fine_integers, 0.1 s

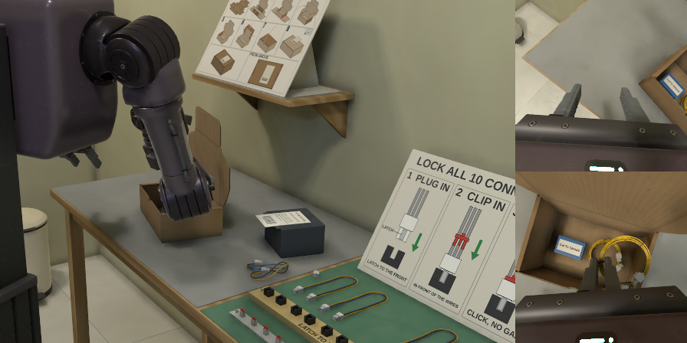R 487 -14 922, 38 -14 -91, -32 -95 1, 9. L 464 263 941, 63 1 -78, 9 -99 7, 60. Base. Camera -813 -889 1452, 85 43 -30, 46 -89 3
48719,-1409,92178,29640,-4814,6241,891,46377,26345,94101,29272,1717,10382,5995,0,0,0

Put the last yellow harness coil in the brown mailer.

50774,986,90393,29847,-4882,5920,0,46388,26376,94087,29269,1710,10391,5995,1,3,0
